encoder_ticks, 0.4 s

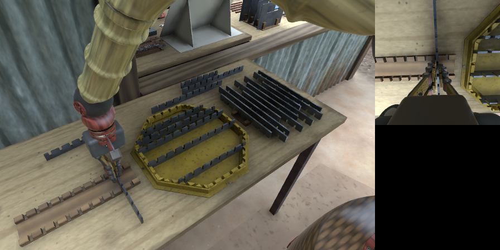R joints -28 51 15 81 0 32 22, 616 311 41, 1 0 -100, 9 -100 0, 6. Torso joints 384. Base. Camera 141 358 662, 61 -38 -69, -50 -86 3
1732,2625,2223,2973,2051,2409,2303,6,384,0,0,2048

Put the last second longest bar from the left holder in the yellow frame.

1749,2543,2220,3028,2043,2445,2368,0,385,0,0,2048
